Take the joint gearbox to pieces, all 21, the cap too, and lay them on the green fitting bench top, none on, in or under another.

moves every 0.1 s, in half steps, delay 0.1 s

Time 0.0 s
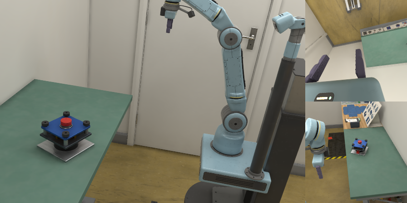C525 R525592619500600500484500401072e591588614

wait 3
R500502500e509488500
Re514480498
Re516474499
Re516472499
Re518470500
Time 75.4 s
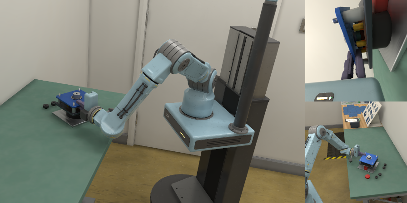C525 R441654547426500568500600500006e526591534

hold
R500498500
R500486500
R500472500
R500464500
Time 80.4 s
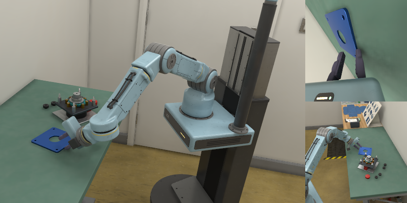C525 R441671497433567533560575471028e514595539

R500472504499500497500
R500446513497500496500
R500434540494500488500
R501438567489502477523
R501448585483502467500
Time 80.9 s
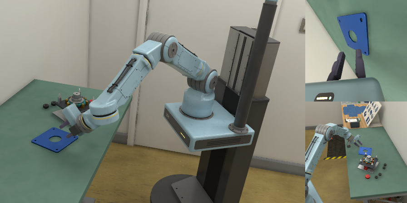C525 R441658505440574530566567467030e514582549

R503458590480502459500
R506464594478502454500
R506468598476502453500
R506472598476500453500
R506476598477500456500
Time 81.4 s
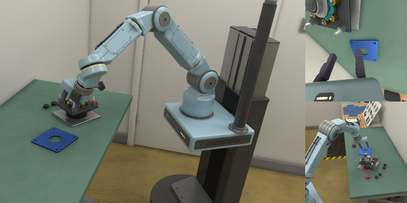C525 R442648531475596513586528457051e506567579

R504480597479502461500
R505484596483502465500
R502494583489500477500e487494574
R500504560494500488500
R500506531
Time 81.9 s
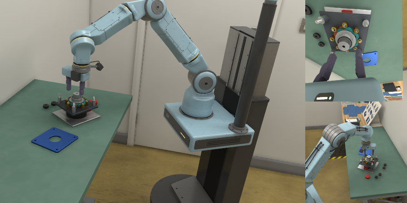C525 R443645553500600500589501454051e503564600

hold
hold
hold
R502522501
R503540499
R503542499
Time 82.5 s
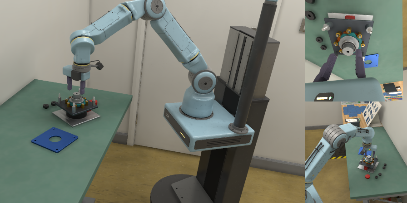C525 R443649554500600500589500454051e501565600

R500530500
R497516501
R496506503
hold
R499500502500500500486
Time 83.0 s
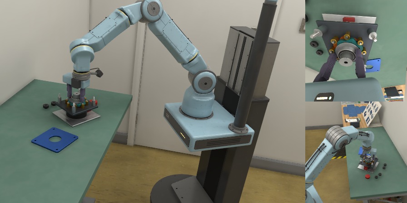C525 R443654555500600500589500454051e500566600

R498500499
hold
hold
R500498500
R500486500500500500496
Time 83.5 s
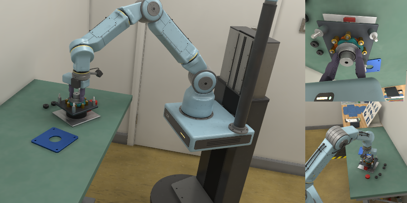C525 R443654555500600500589500454040e500566600

R500472500
R500462500
R500460500
R500476500
R500492500
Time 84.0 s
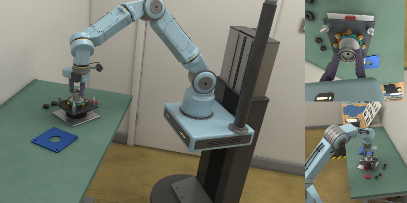C525 R443646555500600500589500454040e502564600

R500500500
hold
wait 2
R485490517
R469484536
R451496556
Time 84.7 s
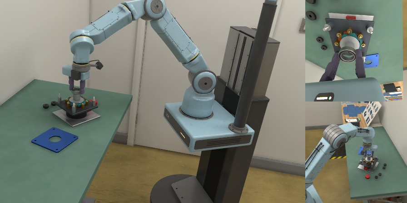C525 R440644557500600500589500454040e502564602

R441518567
R437534570
R440544569
R445554562
R449562560
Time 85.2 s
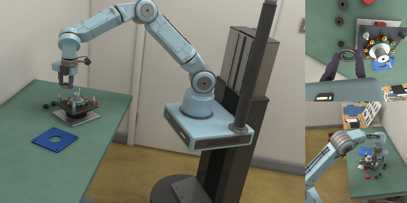C525 R425652574500600500589500454040e492574609

R456572550
R466576537
R481566520
R494548508e483526512
R499528502
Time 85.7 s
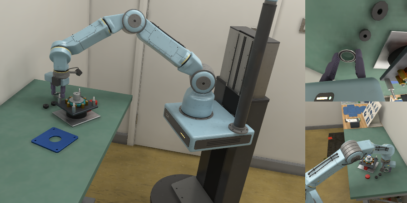C525 R416670584500600500589500454040e484585613

R499514502
R501504498
R501504498500500500510
hold
hold
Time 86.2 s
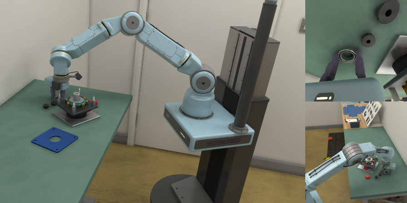C525 R416673585500600500589500454042e483586613

hold
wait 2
R504500497
R506494496
R506472496
R505448494
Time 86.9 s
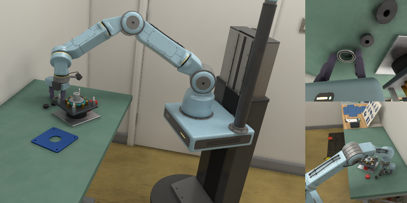C525 R417672584500600500589500454050e484584613

R517432479
R531424464500500500487
R541428451
R547436445
R553444437
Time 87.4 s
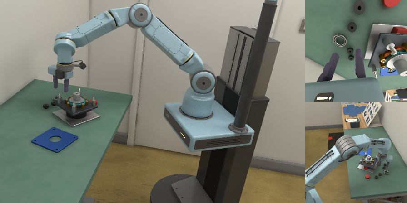C525 R424654576500600500589501454037e493572609

R556450436
R556460434
R556472434
R543494448
R531510464
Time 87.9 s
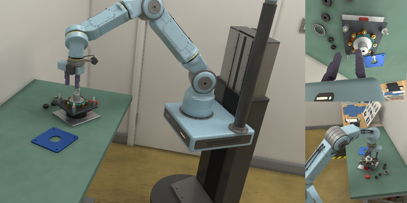C525 R439643558500600500589501454037e502564601

R516512481
hold
hold
hold
R498518499498500499500
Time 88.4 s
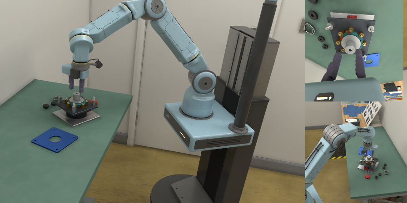C525 R442645555500600500589500454037e503563600

R498534499
R498536499
R500524500
R497514501
hold
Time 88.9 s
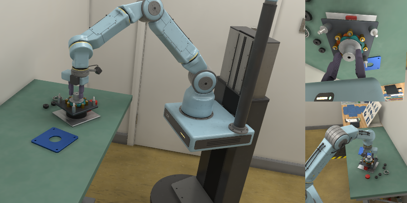C525 R441652555500600500589499454037e500566600

R497500501
R499500502500500500486
hold
hold
hold
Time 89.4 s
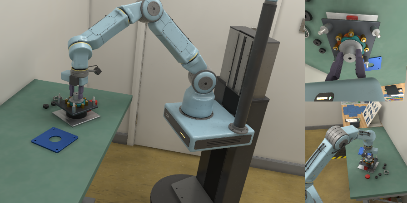C525 R441652555500600500589499454027e500566600

R500498500
R500484500
R500470500500500500495
R500462500
R500462500
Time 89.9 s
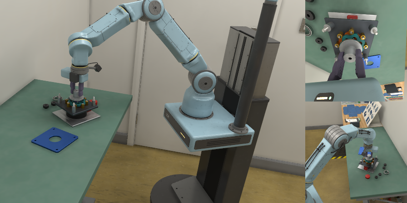C525 R441646555500600500589500454027e502564600

R500476500
hold
hold
hold
R516492517e514486518
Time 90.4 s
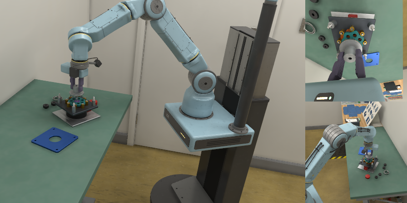C525 R441644555501600500589499454027e503564600

R534486534e530470530
R552492554e544458537
R563506562e552456539
R568516566
R565524567
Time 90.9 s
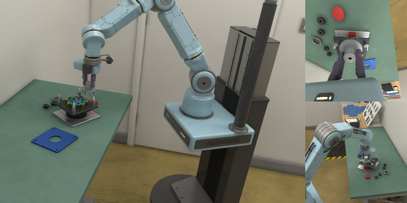C525 R455644569500600500589500454027e514554609

R562536564
R558546559
R550560549
R535568537
R519560520
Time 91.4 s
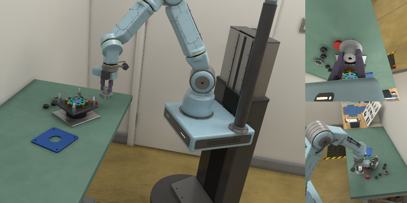C525 R469658584500600500589499454027e519551615

R507544508
R502528501
R500514500
hold
R500502500500500500510
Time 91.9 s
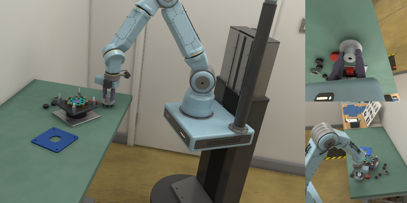C525 R470665585500600500589499454027e515553614

R500500500500500500509
hold
hold
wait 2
R504498497
R504494495
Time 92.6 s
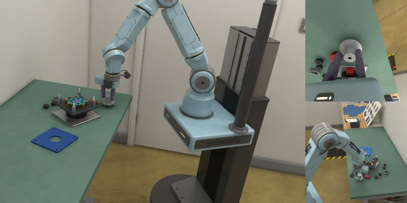C525 R470665585500600500589499454036e515553614

R502476496
R495456496
R477444482500504500500
R458448464500510500483
R443458448500516500500
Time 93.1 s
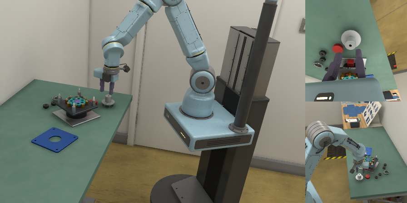C525 R466654580500600500587500451035e519551613

R436468444500518500500
R434478444500516500500
R438484445500516500500
R450492456500510500500
R462500468500506500500
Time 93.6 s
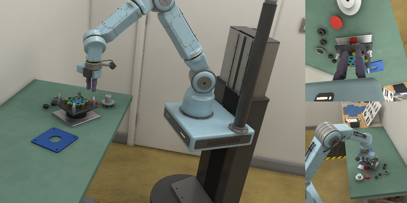C525 R450648566501600500579499439019e509557605

R479502483
hold
hold
hold
R500514500e493506505
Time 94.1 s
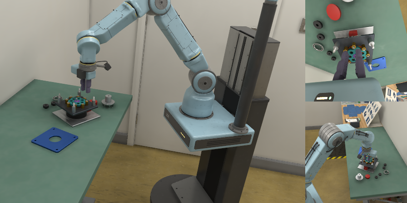C525 R447648564501600500578499438019e507559604

R502530501e487510505
R500536500e487512500
R500532500e488510497
R500526500e492508498
R500516500e494506499
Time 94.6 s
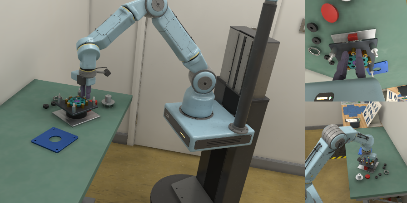C525 R447656564501600500578499438019e504562604

R499508502e497502501
R496504503e497502501
R496502503e499502502
Re499500502
hold
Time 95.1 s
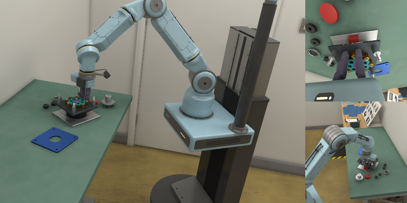C525 R447657564500600500578499438019e503563604

R500500500502500501490
hold
hold
hold
R500498500
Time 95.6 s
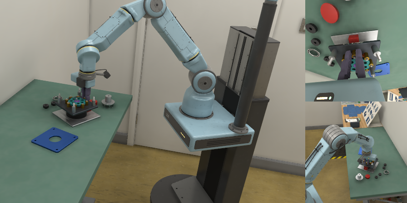C525 R447657564500600500578500438011e503563604

R500488500500500500497
R500476500500500500497
R500470500500500500497
R500470500500498500497
R500480500498500499497
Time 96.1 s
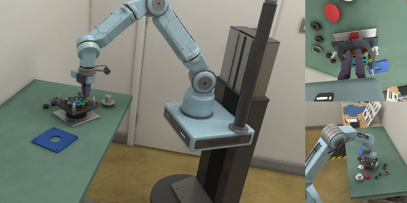C525 R447652564500600500579500438011e505560604

hold
R500500500500500500500
hold
hold
hold
R522490500
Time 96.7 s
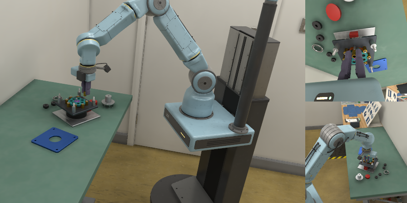C525 R447651564500600500579500438011e506560604

R550486498
R572508497
R581544497
R573570496
R557580497
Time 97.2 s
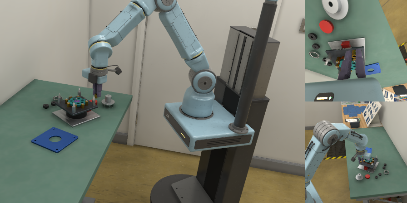C525 R463655564500600500579500438011e513555604

R532572498
R513554500
R503530499
R500516500
R500506500
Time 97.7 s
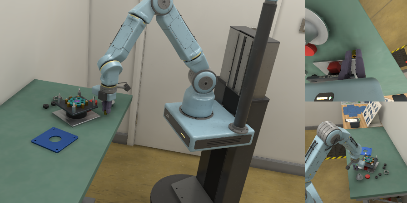C525 R469670563500600500579500438011e509558601

R500502500500500500509
hold
hold
hold
hold
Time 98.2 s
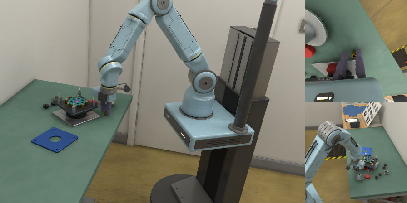C525 R469670563500600500579500438020e508558600

hold
R503498499
R504492497
R504470497
R497444496
R483420494500504500500
R466414488500508500500
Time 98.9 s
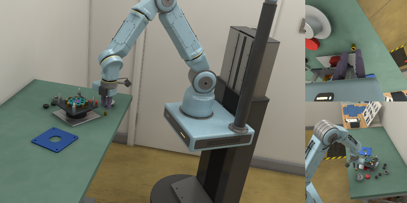C525 R468659562500600500578500437020e514554602

R446422478500510500500
R428436470500512500500e477516493
R415458465500512500500
R408478464500512500500
R406496461500512500500
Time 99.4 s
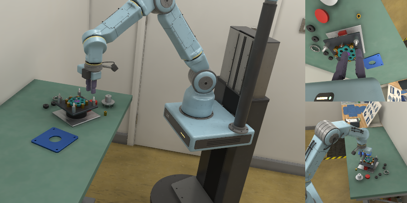C525 R449644554500600500571500429020e508559599

R407508462500510500500
R425520470500506500500
R451526478
R474518490
hold
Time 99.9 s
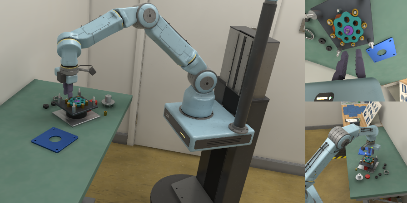C525 R432648547500600500567500426020e495572592

hold
R500500500500502500500
hold
R500504500
R501516498
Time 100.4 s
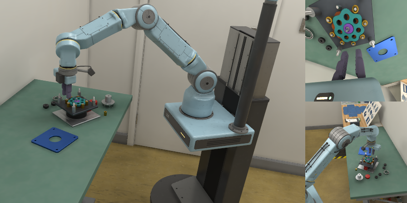C525 R431648547500600500567500425020e495573592

R501530498
R501536498
R500532500
R500526500
R500518500
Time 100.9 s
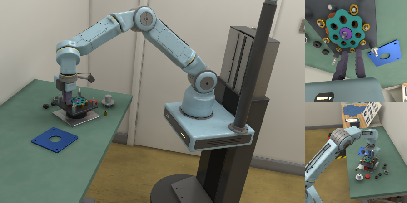C525 R432656547500600500567500425020e493575591

R499510502
R496504503
R496500503
hold
hold
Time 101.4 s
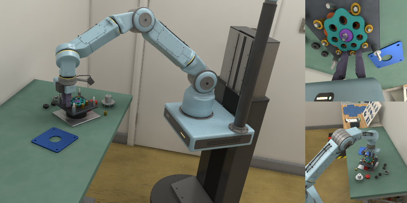C525 R431658547500600500567500425020e493576591

R500500500500500500488
hold
hold
hold
hold
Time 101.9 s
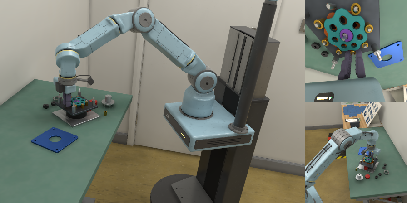C525 R431658547500600500567500425011e493576591

hold
R500494500
R500482500
R500472500
R500468500
R500474500
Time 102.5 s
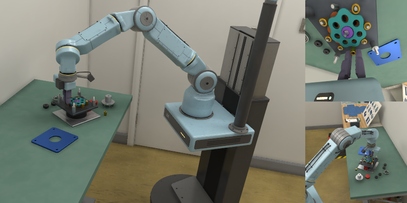C525 R431652547500600500567500425011e494574591

hold
hold
hold
R519480511
R544464524
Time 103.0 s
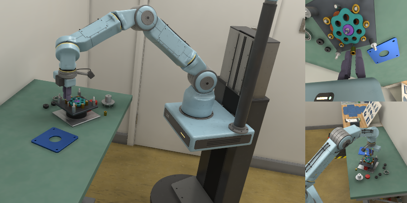C525 R432650548500600500567500425011e496572592

R570466539
R586484546e562434546
R593500552
R593516552
R586538546
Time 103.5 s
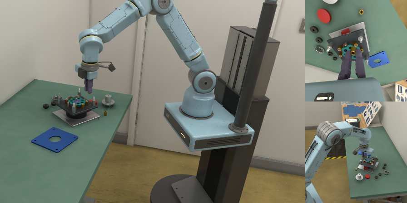C525 R455647561500600500567500425011e512555602

R579556543
R561574534
R541584522
R521578512
R509558504
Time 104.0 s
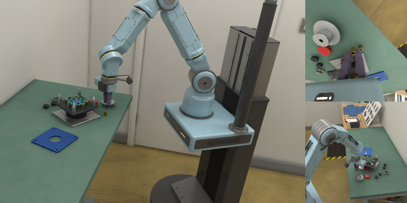C525 R469666569500600500566500425011e513555603

R502534501
R500516500
hold
R500500500500500500510
R500500500500500500509
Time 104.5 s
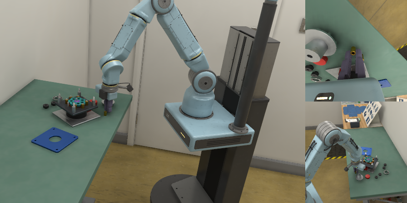C525 R470671569500600500567500425011e510557602

hold
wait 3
R501498498
R503494495
R501472494500502500500
R492446494500506500500
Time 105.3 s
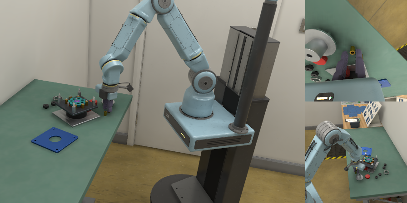C525 R470669568500600500566500425020e511556602

R475426488502520501500
R458422477504536502540
R446424469504550500540
R442430468504560500540
R437436465504566500540
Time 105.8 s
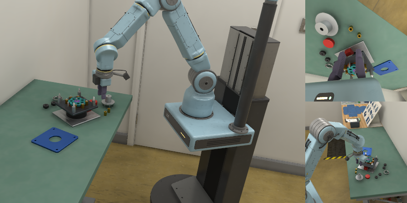C525 R460650563500600502541502409039e516553599

R432444461506568501500
R427456458506566501500e459538460
R425472457506564501500
R426504460504560502500
R438538463504548502500
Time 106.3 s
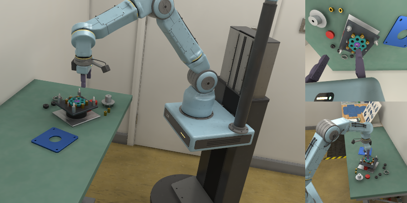C525 R441637552502600507480508402072e505564587

R460554476502532501500
R481554489502516501500
R496530500
R500512500
hold
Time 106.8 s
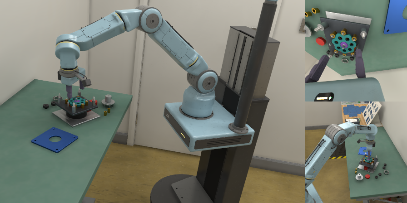C525 R434648547503600508460509409072e499572582

R500500500
R500504500
R499520502
R499538502
R499542502498500499500
